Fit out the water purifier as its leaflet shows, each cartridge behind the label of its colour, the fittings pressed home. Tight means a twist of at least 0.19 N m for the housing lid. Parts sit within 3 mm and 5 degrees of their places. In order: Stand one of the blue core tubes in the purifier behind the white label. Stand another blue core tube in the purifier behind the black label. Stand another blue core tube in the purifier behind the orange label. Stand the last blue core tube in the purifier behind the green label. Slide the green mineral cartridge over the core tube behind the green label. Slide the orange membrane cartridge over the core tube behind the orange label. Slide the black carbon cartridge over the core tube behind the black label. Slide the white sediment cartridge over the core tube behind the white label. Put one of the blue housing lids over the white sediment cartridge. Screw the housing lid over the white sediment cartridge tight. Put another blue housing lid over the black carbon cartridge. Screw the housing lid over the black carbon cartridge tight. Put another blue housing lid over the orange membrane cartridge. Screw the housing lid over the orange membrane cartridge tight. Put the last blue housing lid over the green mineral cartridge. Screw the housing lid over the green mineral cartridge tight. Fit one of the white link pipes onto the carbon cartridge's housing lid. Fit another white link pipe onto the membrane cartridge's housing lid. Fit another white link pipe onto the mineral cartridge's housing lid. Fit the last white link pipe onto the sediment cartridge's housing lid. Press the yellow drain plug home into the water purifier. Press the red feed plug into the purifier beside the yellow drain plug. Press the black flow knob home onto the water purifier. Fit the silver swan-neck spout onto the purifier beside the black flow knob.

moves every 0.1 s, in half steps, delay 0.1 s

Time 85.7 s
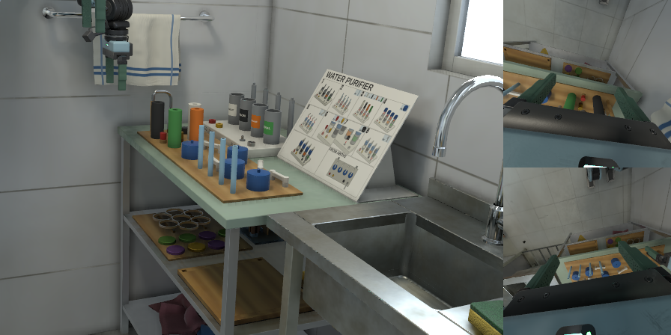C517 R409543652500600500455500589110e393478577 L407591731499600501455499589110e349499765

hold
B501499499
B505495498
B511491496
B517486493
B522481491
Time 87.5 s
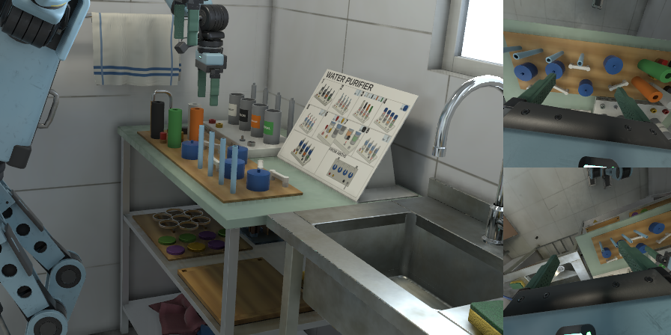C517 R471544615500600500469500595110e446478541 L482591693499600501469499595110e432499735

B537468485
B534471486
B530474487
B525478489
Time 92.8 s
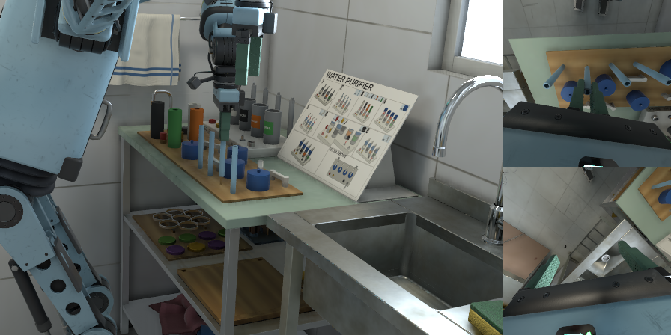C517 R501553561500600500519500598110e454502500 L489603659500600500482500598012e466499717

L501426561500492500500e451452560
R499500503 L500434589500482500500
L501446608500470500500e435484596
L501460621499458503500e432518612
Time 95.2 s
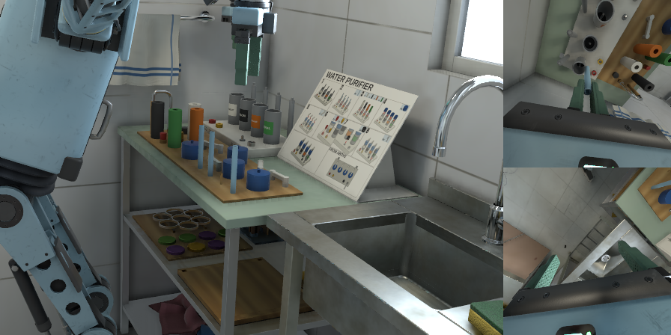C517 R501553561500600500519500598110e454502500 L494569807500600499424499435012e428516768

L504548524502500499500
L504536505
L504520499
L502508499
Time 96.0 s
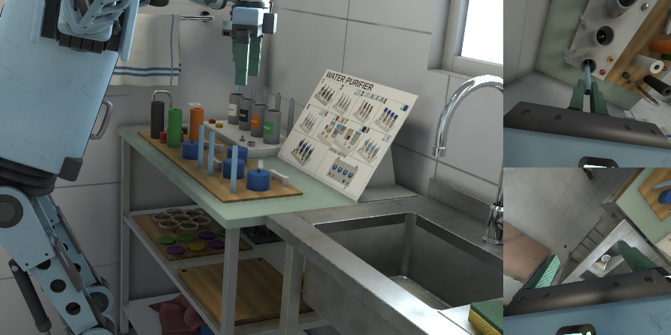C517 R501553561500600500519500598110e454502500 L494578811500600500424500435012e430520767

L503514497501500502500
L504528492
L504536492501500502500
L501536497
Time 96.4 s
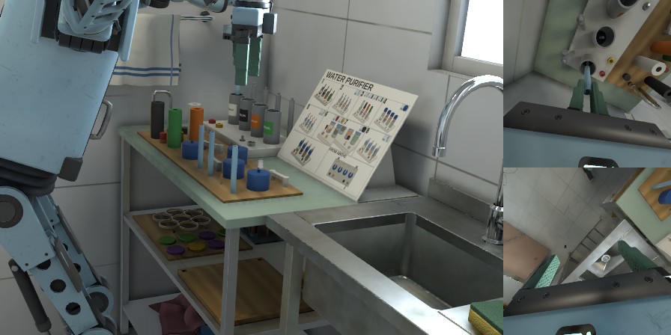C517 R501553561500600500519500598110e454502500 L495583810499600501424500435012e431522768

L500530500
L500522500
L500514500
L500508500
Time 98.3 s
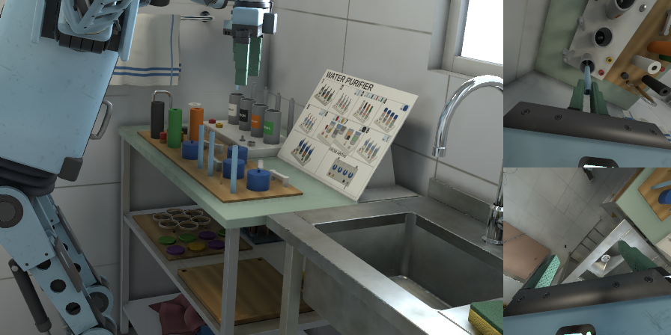C517 R501553561500600500519500598110e454502500 L494578811499600500425500434012e430520767

hold
hold
hold
L500516500503500501500
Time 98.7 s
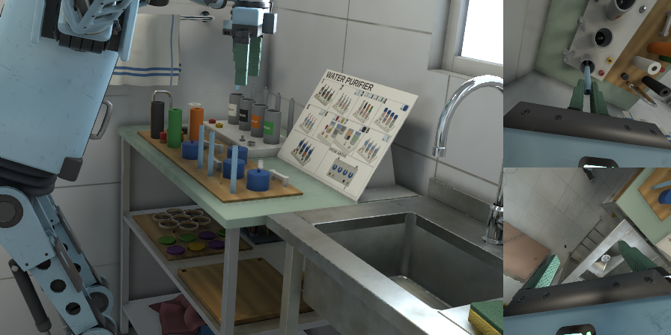C517 R501553561500600500519500598110e454502500 L494578810500600500424500435012e430520768

L499530498
L500538500501500502500
L500538500501500502500
L502530499
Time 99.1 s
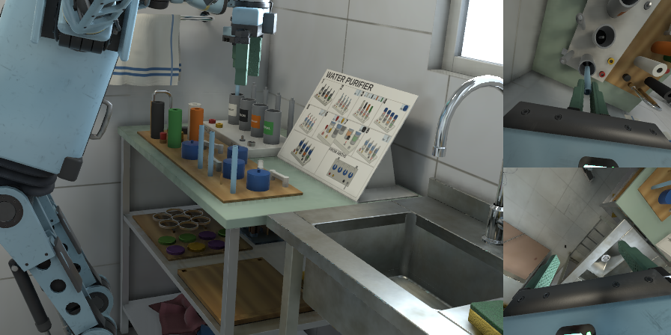C517 R501553561500600500519500598110e454502500 L494585810499600501424500435012e430523768

L500522500
L500514500
L500510500
hold
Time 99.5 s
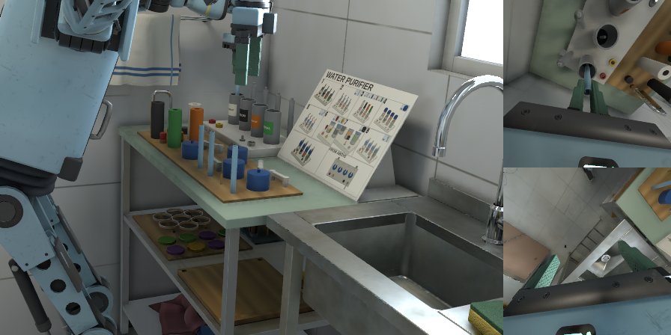C517 R501553561500600500519500598110e454502500 L494588810499600501424500435012e430524768

hold
hold
hold
L500516500
L502536499
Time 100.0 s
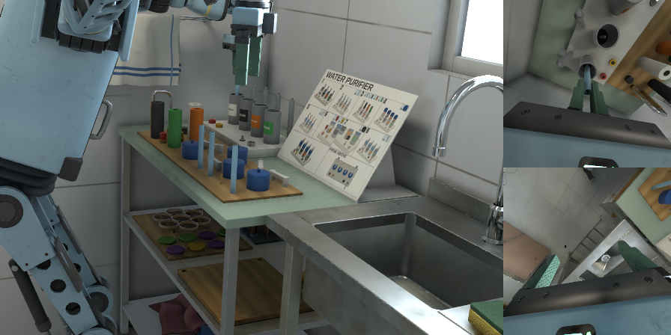C517 R501553561500600500519500598110e454502500 L494589810498600501424500435012e431525768

L502554499
L500560500
L500550500e508518497
L500534500
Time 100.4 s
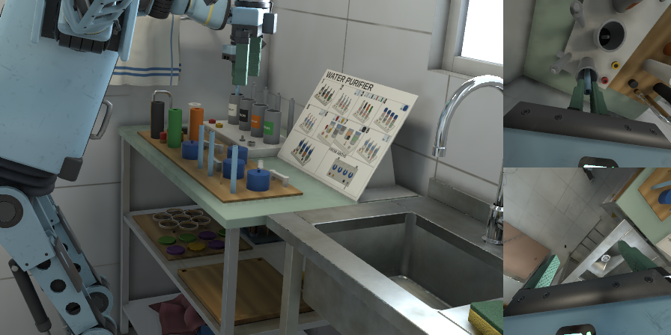C517 R501553561500600500519500598110e454502500 L494601810499600501424499435012e432530767

L502520499
L500512500500500500515
hold
hold
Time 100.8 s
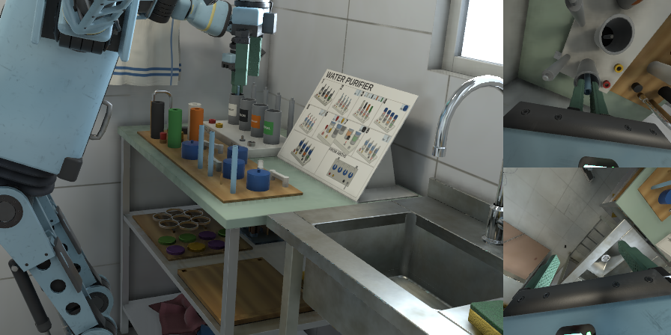C517 R501553561500600500519500598110e454502500 L494605810498600501424500435019e433531767

hold
hold
hold
hold
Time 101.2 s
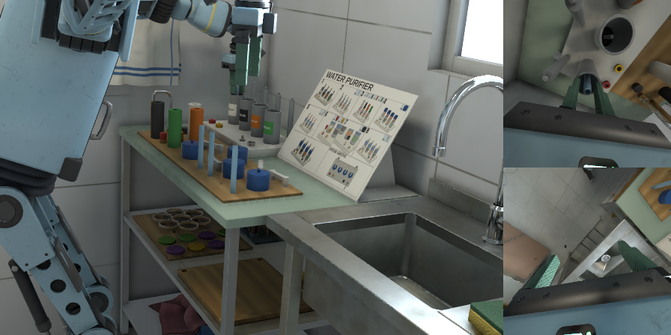C517 R501553561500600500519500598110e454502500 L494605810498600501424500435027e433531767

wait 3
L498482501
L497462499
L498440488
L499430473500500500509
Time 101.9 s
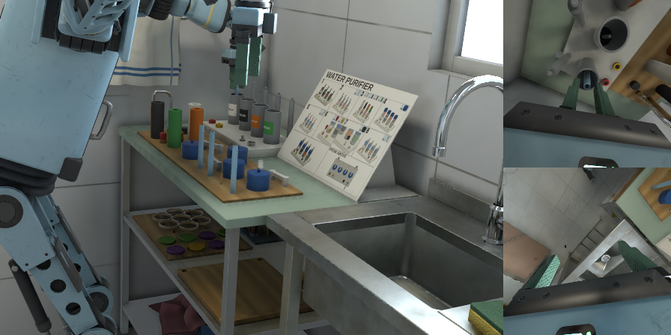C517 R501553561500600500519500598110e454502500 L494597809499600501424500435027e430527768

L499436443
L497450416
L501464396
L508476380
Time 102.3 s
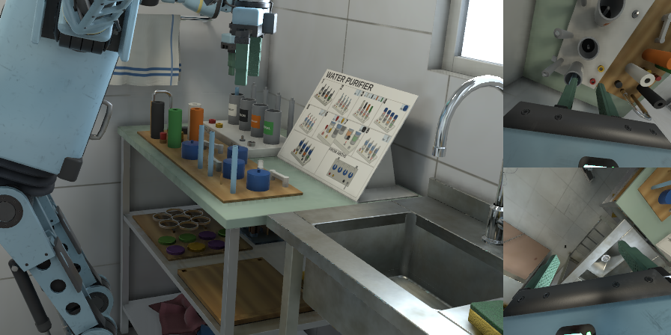C517 R501553561500600500519500598110e454502500 L493586793499600502424500435036e420519772

L513486372
L515492369497500499500
L510496369
L504496369
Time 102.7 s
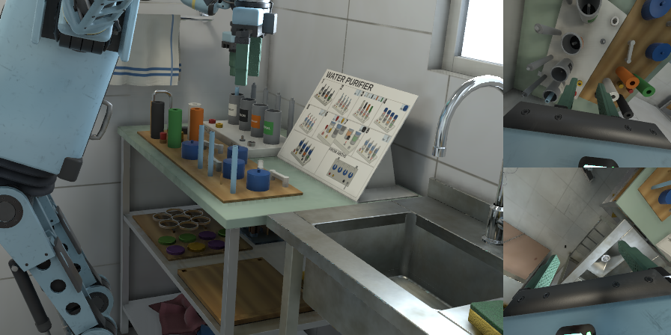C517 R501553561500600500519500598110e454502500 L495583765500600502424501435036e419517772

L493498369
L482498368e516486492
L469498373e516482490
L460500376e516480490
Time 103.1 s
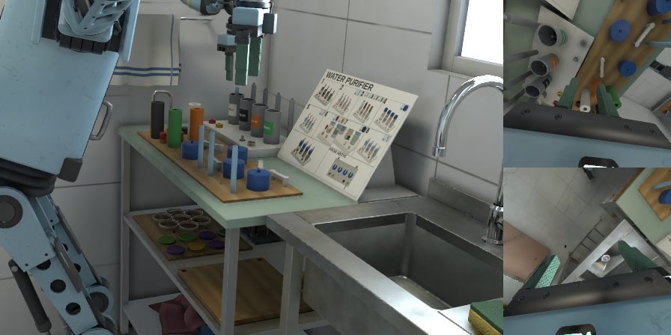C517 R501553561500600500519500598110e454502500 L491583737500600501424501435036e422514770

L454500378
L448506379498500501500
L448510380
L450520380e555486470
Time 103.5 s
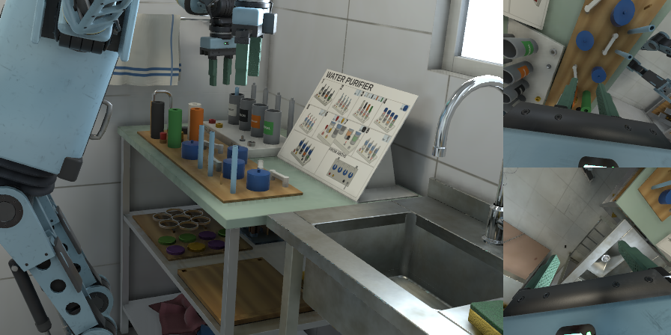C517 R501553561500600500519500598110e454502500 L479583711500600501424501435036e428510766

L463536392e566490464
L474552411
L486560443
L495554474
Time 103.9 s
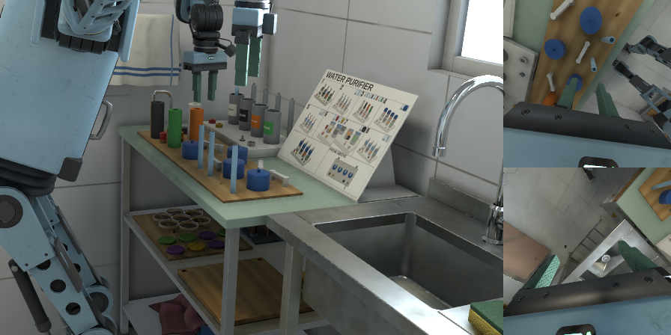C517 R501553561500600500519500598110e454502500 L473593693500600501424501435036e442511758

L500540494497500499500
L500522500
L500510500
hold
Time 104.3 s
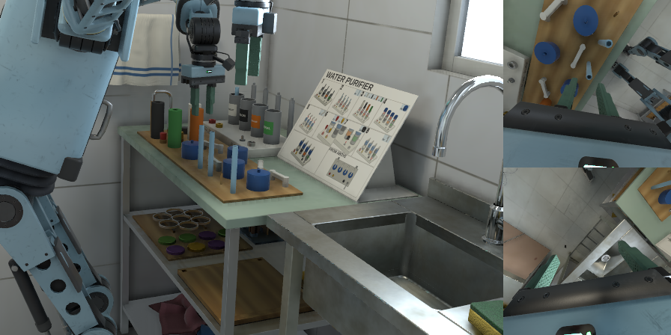C517 R501553561500600500519500598110e454502500 L472599692500600500424500435036e444514758

hold
hold
hold
L502520495
L503540490
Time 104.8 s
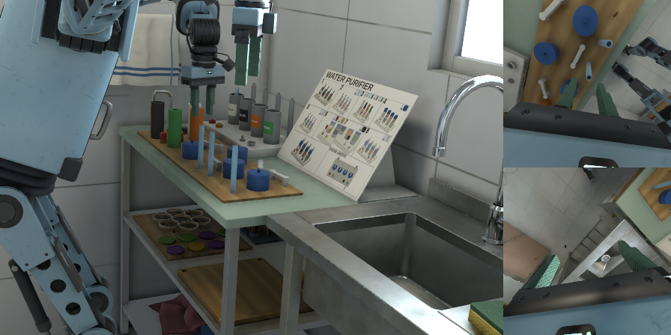C517 R501553561500600500519500598110e454502500 L473601691501600500424500435036e445515757

L502548493e522520486
L501542497
L500530500
L498518501
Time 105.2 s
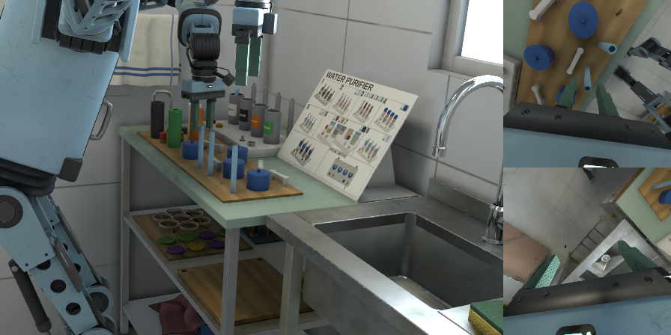C517 R501553561500600500519500598110e454502500 L473610690500600500424500435036e448520755

L500508500
hold
hold
L500500500501500502464
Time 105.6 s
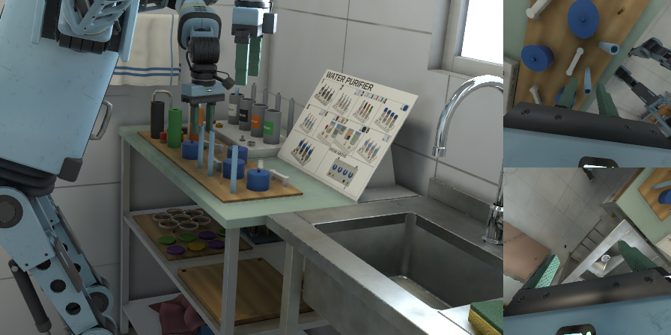C517 R501553561500600500519500598110e454502500 L473611690500600500424500435036e448520755

hold
hold
hold
hold
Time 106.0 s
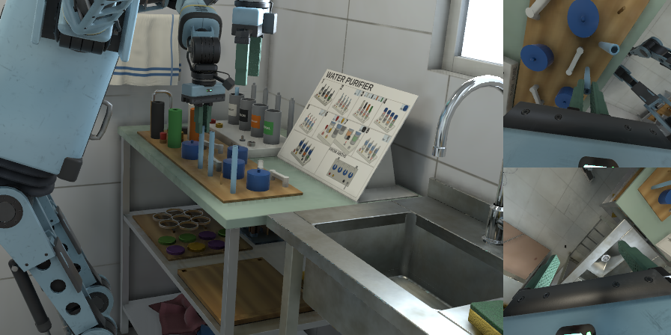C517 R501553561500600500519500598110e454502500 L473611690500600500424500435012e449520755

hold
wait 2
L500482500
L500462500
L499444503
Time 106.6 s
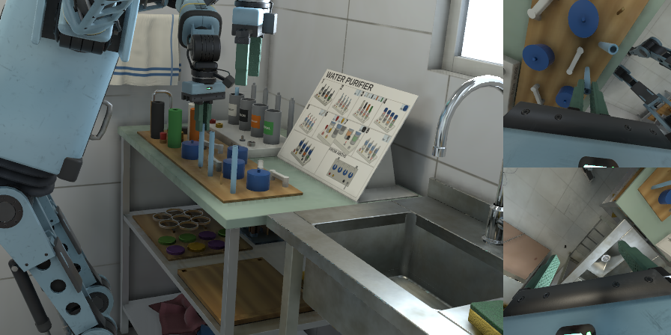C517 R501553561500600500519500598110e454502500 L473607690500600500424500435012e447518755

L502434510
L511424536500494500500e452458526
L519422565500488500500
L527432592500474500500
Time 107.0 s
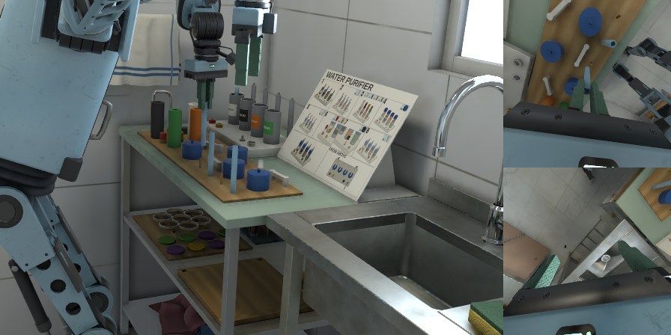C517 R501553561500600500519500598110e454501500 L475591698500600500427500431012e437510761

L529448611498462501500
L535458621500452500500e430502536
L537466625501448502500e444502522
L536472623501444502500e456506518
